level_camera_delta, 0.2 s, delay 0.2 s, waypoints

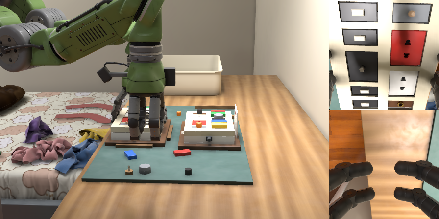R -36 281 812, 0 100 0, 8 0 100, 24, tips 18 -20 130, 18 20 130, -18 20 131, -18 -20 131. L -79 370 1255, 0 100 -1, -100 0 9, 126, tips 18 71 147, 18 -72 146, -18 -72 146, -18 71 147. Base. Camera 430, 0 27 96, 100 2 0

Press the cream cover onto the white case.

R500500500499501500499t500500500i500500500m500500500r500500500 L499515500500499500486t500476504i500535505m500535505r500463505 B500500500
